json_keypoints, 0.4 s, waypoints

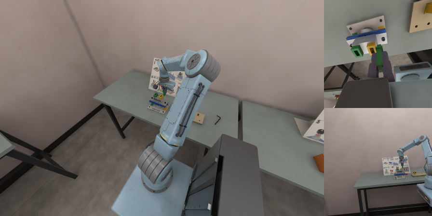R 249 -471 183, -1 1 -100, -100 1 1, 9. Camera -25 113 683, 31 -61 -73, -89 -45 0
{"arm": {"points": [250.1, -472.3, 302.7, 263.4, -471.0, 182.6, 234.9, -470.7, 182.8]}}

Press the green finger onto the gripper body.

{"arm": {"points": [320.4, -463.4, 312.0, 329.6, -462.1, 192.0, 309.6, -461.8, 192.1]}}
